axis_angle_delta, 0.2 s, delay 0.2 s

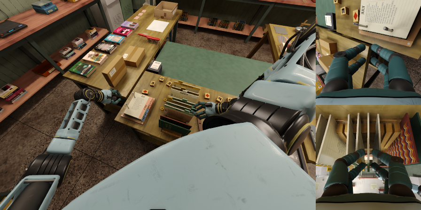R 254 -385 143, 55 44 -71, -63 78 0, 13, tips 19 -14 131, 19 14 131, -19 14 131, -19 -14 131. L 596 2 148, 27 -54 -80, -63 53 -57, 11, tips 19 13 131, 19 -14 131, -19 -14 131, -19 14 131. Base. Head -30 60. Camera 111 -36 738, 43 -25 -87, -50 -87 0

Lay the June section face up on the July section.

right position: 0.9 0.7 -1.2; rotation: -0.81 0.58 -0.11 0.4; gripper: 1.2; thumb: 0.0 0.0 0.0; index: 0.0 -0.1 0.0; middle: 0.0 -0.1 0.0; ring: 0.0 0.0 0.0
left position: 0.0 0.0 0.0; gripper: 1.1; thumb: 0.0 0.0 0.0; index: 0.0 0.0 0.0; middle: 0.0 0.0 0.0; ring: 0.0 0.0 0.0
base: 0.0 0.0 0.0
